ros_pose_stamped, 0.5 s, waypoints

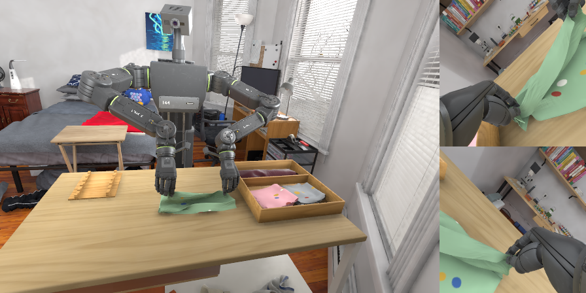R 600 -68 80, 5 -5 -100, 100 3 5, 0, tips 12 38 103, 19 46 107, 2 42 104, -11 39 102, -23 40 92. L 550 141 38, 7 0 -100, -100 1 -7, 0, tips 16 -40 102, 19 -50 107, 4 -39 103, -11 -38 102, -23 -40 92. Base. Camera 1226 -97 499, -89 26 -37, 25 96 8
right_pose: {position: {x: 0.5997, y: -0.0679, z: 0.0804}, orientation: {x: 0.696, y: 0.717, z: 0.003, w: 0.035}}
right_gripper: {position: 0.0000}
right_thumb: {thumb_x: 0.0125, thumb_y: 0.0383, thumb_z: 0.1027}
right_index: {index_x: 0.0186, index_y: 0.0460, index_z: 0.1066}
right_middle: {middle_x: 0.0015, middle_y: 0.0417, middle_z: 0.1039}
right_ring: {ring_x: -0.0108, ring_y: 0.0385, ring_z: 0.1020}
right_little: {little_x: -0.0226, little_y: 0.0402, little_z: 0.0916}
left_pose: {position: {x: 0.5500, y: 0.1409, z: 0.0378}, orientation: {x: -0.703, y: 0.711, z: -0.022, w: 0.025}}
left_gripper: {position: 0.0000}
left_thumb: {thumb_x: 0.0163, thumb_y: -0.0400, thumb_z: 0.1024}
left_index: {index_x: 0.0185, index_y: -0.0503, index_z: 0.1071}
left_middle: {middle_x: 0.0038, middle_y: -0.0390, middle_z: 0.1031}
left_ring: {ring_x: -0.0108, ring_y: -0.0382, ring_z: 0.1021}
left_little: {little_x: -0.0232, little_y: -0.0395, little_z: 0.0917}
base: {forward: 0.0000, left: 0.0000, turn_left: 0.000}

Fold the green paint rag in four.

right_pose: {position: {x: 0.5959, y: -0.0673, z: 0.0802}, orientation: {x: 0.694, y: 0.718, z: 0.003, w: 0.042}}
right_thumb: {thumb_x: 0.0184, thumb_y: 0.0720, thumb_z: 0.0790}
right_index: {index_x: 0.0150, index_y: 0.0190, index_z: 0.0922}
right_middle: {middle_x: 0.0041, middle_y: 0.0332, middle_z: 0.0992}
right_ring: {ring_x: -0.0108, ring_y: 0.0389, ring_z: 0.1020}
right_little: {little_x: -0.0227, little_y: 0.0406, little_z: 0.0916}
left_pose: {position: {x: 0.5482, y: 0.1425, z: 0.0350}, orientation: {x: -0.706, y: 0.708, z: -0.021, w: 0.024}}
left_thumb: {thumb_x: 0.0191, thumb_y: -0.0717, thumb_z: 0.0802}
left_index: {index_x: 0.0154, index_y: -0.0219, index_z: 0.0930}
left_middle: {middle_x: 0.0042, middle_y: -0.0318, middle_z: 0.0988}
left_ring: {ring_x: -0.0108, ring_y: -0.0381, ring_z: 0.1021}
left_little: {little_x: -0.0231, little_y: -0.0400, little_z: 0.0917}
base: {forward: 0.0000, left: -0.0002, turn_left: 0.000}
